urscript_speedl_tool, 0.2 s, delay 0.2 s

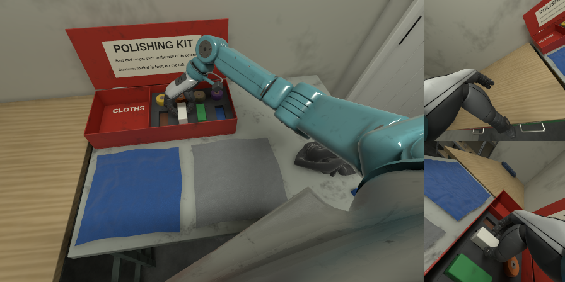R -100 497 476, 0 100 0, -99 0 -15, 23, tips 15 26 124, 21 64 125, 4 64 125. L -537 192 -73, 0 100 0, 52 0 -85, 96, tips 15 12 123, 21 -106 124, 4 -106 125. Base. Head -31 54. Camera 1390, 0 81 58, 100 0 0

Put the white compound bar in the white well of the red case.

speedl(in_tool([-0.001, 0.001, 0.025, 0.00, 0.00, 0.00]), a=5) # right
rq_move(233) # right
set_thumb([0.000, 0.000, 0.000]) # right
set_index([0.000, 0.000, 0.000]) # right
set_middle([0.000, 0.000, 0.000]) # right
speedl(in_tool([0.000, 0.000, 0.000, 0.00, 0.00, 0.00]), a=5) # left
rq_move(0) # left
set_thumb([0.000, 0.000, 0.000]) # left
set_index([0.000, 0.000, 0.000]) # left
set_middle([0.000, 0.000, 0.000]) # left
set_base([0.000, 0.000, 0.00])
set_head([0.00, 0.00])
